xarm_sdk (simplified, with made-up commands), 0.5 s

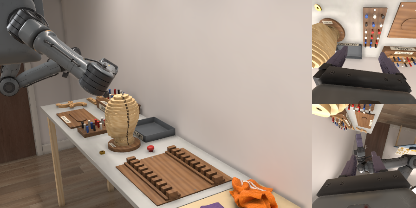R 315 72 356, -8 93 -37, -90 -22 -37, 46. L 336 300 259, 34 0 -94, 0 100 0, 94. Base. Camera 7 -1783 818, 30 90 -30, 94 -33 -4
right.set_servo_cartesian([315.2, 72.4, 355.7, -135.3, 58.6, -35.9])
right.set_gripper_position(415)
left.set_servo_cartesian([336.4, 300.4, 259.3, -179.9, 20.1, -179.8])
left.set_gripper_position(850)
base.move(0.0, 0.0, 0.0)

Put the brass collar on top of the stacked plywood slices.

right.set_servo_cartesian([281.3, 57.9, 339.1, -184.3, 48.9, -85.9])
left.set_servo_cartesian([336.4, 300.3, 259.6, -179.9, 20.1, -179.8])
base.move(0.1, 0.2, 0.0)
